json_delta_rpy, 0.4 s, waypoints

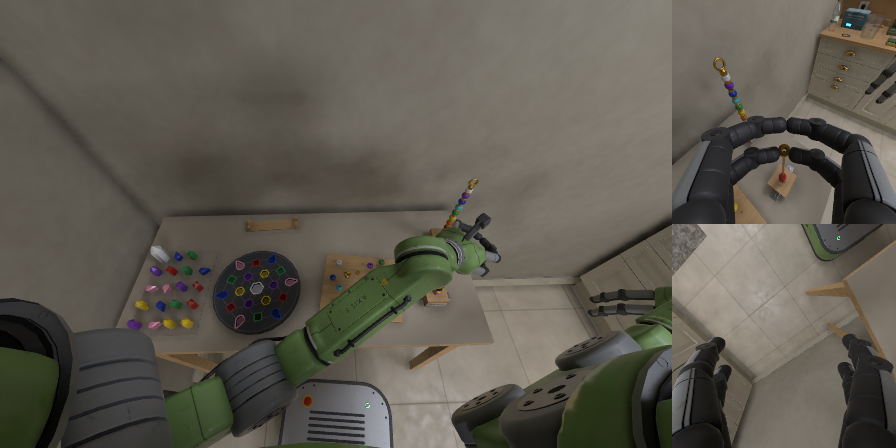R 300 -634 219, 0 0 -100, 51 86 0, 126, tips 18 -74 147, 18 74 147, -18 74 147, -18 -74 147. L 432 -290 306, 51 -68 -53, -80 -60 0, 0, tips 18 8 130, 18 -5 130, -18 -12 131, -18 13 131. Base. Camera 105 1 812, 58 4 -81, 6 -100 0

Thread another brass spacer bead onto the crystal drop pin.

{"left": {"position": {"x": 0.2, "y": -1.0, "z": -114.3}, "thumb": {"thumb_x": 0.0, "thumb_y": -0.9, "thumb_z": -0.9}, "index": {"index_x": 0.0, "index_y": 2.1, "index_z": -1.2}, "middle": {"middle_x": 0.0, "middle_y": 3.8, "middle_z": -1.6}, "ring": {"ring_x": 0.0, "ring_y": -3.1, "ring_z": -1.7}}, "base": {"forward": -0.1, "left": 0.0, "turn_left": 0.0}}
